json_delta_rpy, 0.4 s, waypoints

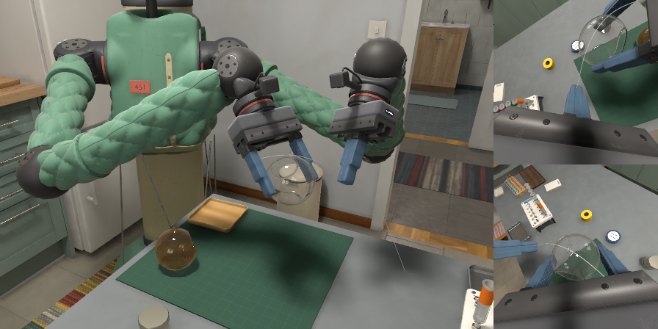R 862 306 1016, 62 35 -70, 50 -87 0, 78. L 853 402 1016, 52 -37 -78, -85 -36 -39, 0. Camera 1411 183 1303, -90 9 -42, 10 100 0

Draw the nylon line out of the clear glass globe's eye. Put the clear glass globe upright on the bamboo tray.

{"right": {"position": {"x": -0.3, "y": 0.6, "z": 40.6}, "grip": 0.66}, "left": {"position": {"x": -6.9, "y": 59.1, "z": 42.4}, "rotation": {"roll": 0.0, "pitch": 0.1, "yaw": 0.0}}}
